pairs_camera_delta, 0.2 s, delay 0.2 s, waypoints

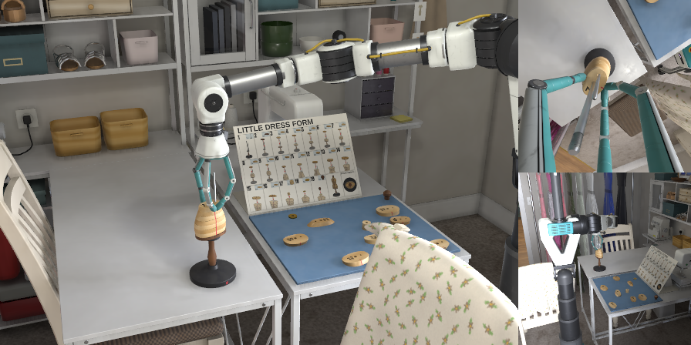R -116 89 1628, 1 92 39, 67 28 -69, 25, tips 0 -47 199, 4 2 200, -4 2 200. Base. Camera 1698, -1 -92 -39

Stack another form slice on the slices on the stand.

position x=+0 y=+1 z=+0 grip=+17 thumb thumb_x=+0 thumb_y=-18 thumb_z=+0 index index_x=+3 index_y=+2 index_z=+0 middle middle_x=-3 middle_y=+2 middle_z=+0 | base forward=+1 left=+0 turn_left=+0.0
